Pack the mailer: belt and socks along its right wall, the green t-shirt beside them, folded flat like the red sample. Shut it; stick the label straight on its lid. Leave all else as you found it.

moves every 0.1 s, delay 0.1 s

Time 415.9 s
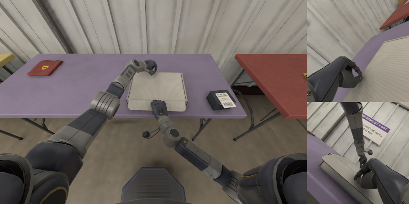C553 R499633345477570568479429567000t509551621i519549625m506544570r490541563l479540557e581629249 L500630422522592533448540424000t518455623i521441625m506457568r490460560l479461554e454587312

Lt500513503i500496500
Lt500512502i499496500
Lt500510502i499491502
Lt500508502i500491502
Lt500505503i500491502
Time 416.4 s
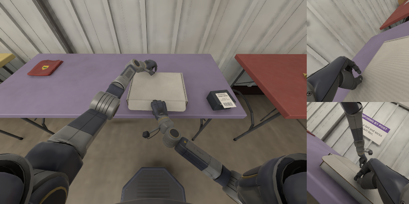C553 R499633345477570568479428567000t508551621i517548625m506544569r490541562l479540556e581629249 L500630422522592533448540424000t518457622i520435626m506457568r490460560l479461554e455588312

Lt500502503i500491501
Lt500499502i500490501
Lt499500502i500490501
Rm500499500 Lt498501501i500490500
L501504499t497504500i500490499
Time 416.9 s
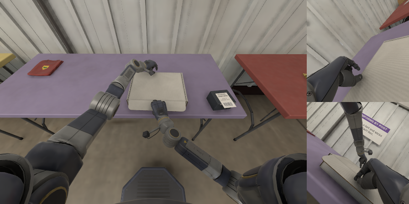C553 R499633345477570568479428567000t508551621i517548625m506544569r490541562l479540556e581629249 L500630422522592533448540424000t518452623i520420628m506457568r490460560l479461554e455588312

Lt497506500i501492499
Lt497507501i501491499
Lt496508501i500490499
Lt496508501i500491499
Li500494498
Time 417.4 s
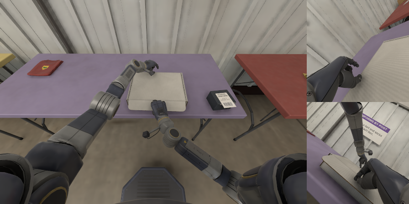C553 R499633345477570568479428567000t508551621i517548625m506544569r490541562l479540556e581629249 L501630422522592533448540424008t516453621i521405627m506457568r490460560l479461554e455588312

L499504499t496506501i500496499
Lt496504501i500497499
L499505499t496502501i500499500
L499505499t497500501
L498505499t497498501
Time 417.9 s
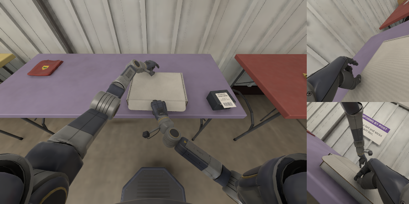C553 R499633345477570568479428567000t508551621i517548625m506544569r490541562l479540556e581629249 L501631422522592533448540424010t515452620i521400626m506457568r490460560l479461554e455587312

Lt498499501
L499504499t498501502
Lt498506503
Lt498510504
Lt498513504
Lt500510503
Lt501508502
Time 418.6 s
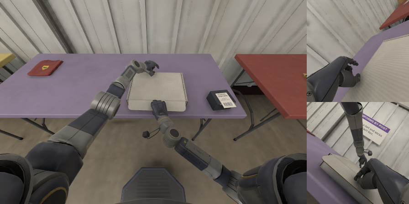C553 R499633345477570568479428567000t508551621i517548625m506544569r490541562l479540556e581629249 L501631422522592533448540424006t514449620i521400626m506457568r490460560l479460554e455587312

Lt504509502
Lt505509502
R502506502499501499500 Lt505510503
R503508503498501499500 Lt504511504
R503510503498501498500 Lt503511505
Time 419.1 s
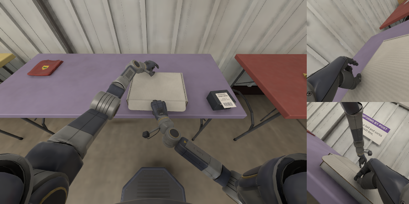C553 R499633345478570568479429567000t508551620i517548625m506544569r490541562l479540556e581629249 L500631422522592533448540424008t518451619i521400626m506457568r490460560l479461554e455587312

R504511504499501499500t507494503i500499500m500500501r500499501l500500501 Lt502510505
R504513504501501500500m500500502r500499502 Lt501506505
R504514503502502500500m500500503l500499502 Lt501504504
R503514504502502500500i500499500r500500502 Lt501505504
R503515505502502500500t507495503i500497499 Lt500508504
